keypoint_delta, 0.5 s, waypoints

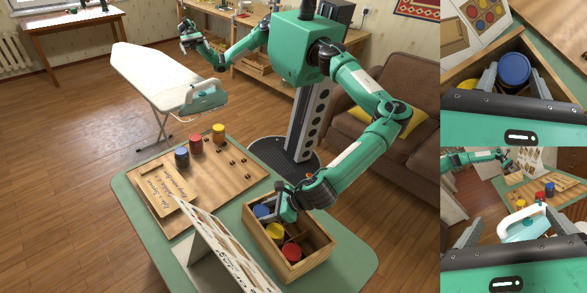R -119 479 1246, 32 28 -90, -95 10 -31, 110. L 140 714 464, -63 75 19, 30 1 95, 55. Base. Camera 803, 0 67 74, 100 1 0

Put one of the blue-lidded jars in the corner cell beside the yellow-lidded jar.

R500500500500500501500500501 L501503500503499514495499486 B500500500
